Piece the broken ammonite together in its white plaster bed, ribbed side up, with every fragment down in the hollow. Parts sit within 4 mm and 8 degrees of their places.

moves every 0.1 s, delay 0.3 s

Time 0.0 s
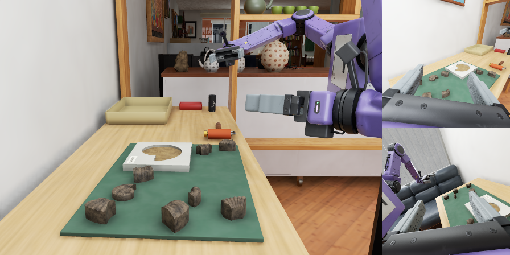C515 R531514541476507403405518524094e621480607 L533529391427507569568520570094e574450391

hold
B500500495
B500500481
B500500461
R501500502 L499499502 B500500444
B500500435
B500500432
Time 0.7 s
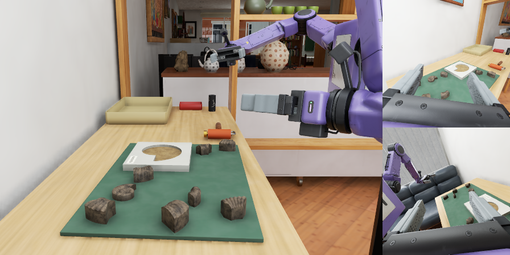C515 R533514544474507404406518527094e624480607 L530529394430507571570520568094e573450392

R501500501 L500500501 B500500436
B500500447
B500500464
R499500499 B500500483
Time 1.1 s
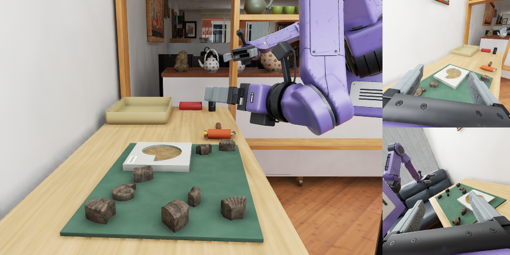C515 R547514563457507410412518544094e646480608 L517529416444507582582520554094e559450406

L500500498
R498499497 L501501497
hold
L501500499
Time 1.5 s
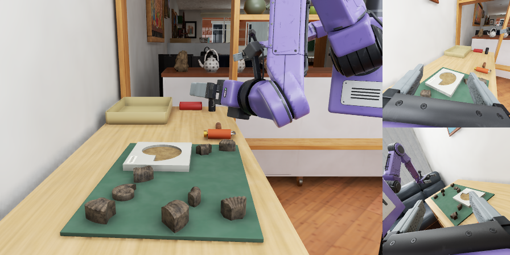C515 R556514571449507414416518552094e661480607 L512529428451507587586520547094e552450416

hold
hold
hold
L489505501498494500485
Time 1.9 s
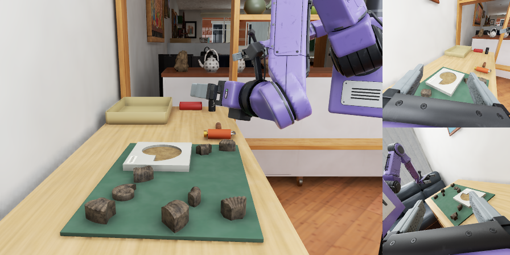C515 R555514570449507414416518551094e661480607 L513529427451507587586520547094e552450415

L478511502496488501500
L469516503494482500500
L465518503493478500500
L464518502492475499500
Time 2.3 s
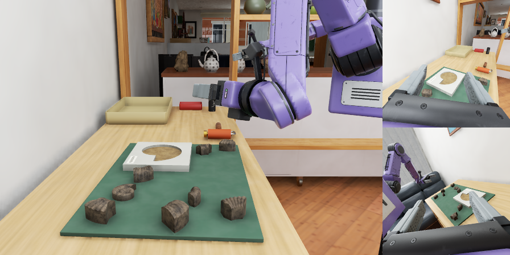C515 R555514570449507414416518551094e661480607 L511530427449507586585520549079e552450415

L466518501491473498500
L468518500491472496500
L470517500491472495500
L472516500492472494500
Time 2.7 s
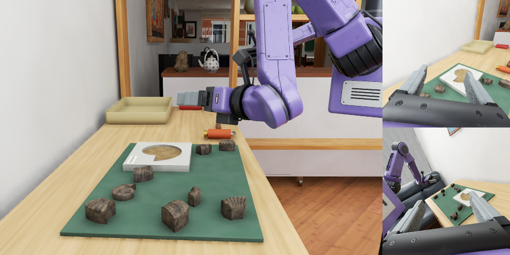C515 R555514570449507414416518552094e661480607 L500535428431513571572525565079e545453427

L473516499493472493500e512513568
L475515498494471492500e521499547
L476515496495471491500e527484524
L477514496497470490500e529474505
